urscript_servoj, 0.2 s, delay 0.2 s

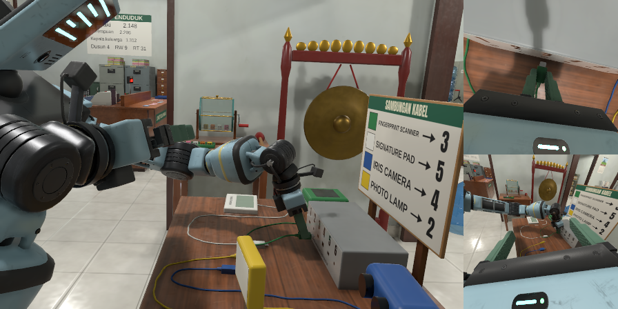R joints 75 29 -6 121 -80 71 -37, 475 -116 332, 19 98 -7, 93 -16 33, 110. L joints 102 26 -53 63 -134 86 35, 733 272 52, 37 6 -93, 16 -99 0, 18. Torso joints 311. Camera 661 -599 428, -13 97 -21, 99 15 4
servoj([1.3088, 0.5013, -0.1063, 2.1139, -1.3922, 1.2354, -0.6523]) # right
rq_move(0) # right
servoj([1.7737, 0.4459, -0.9215, 1.0975, -2.3330, 1.4949, 0.6156]) # left
rq_move(214) # left
set_torso([0.311])

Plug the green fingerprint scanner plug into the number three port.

servoj([1.3086, 0.5013, -0.1059, 2.1128, -1.3914, 1.2356, -0.6536]) # right
servoj([1.8060, 0.4037, -0.9318, 0.9925, -2.3437, 1.4620, 0.5812]) # left
rq_move(254) # left
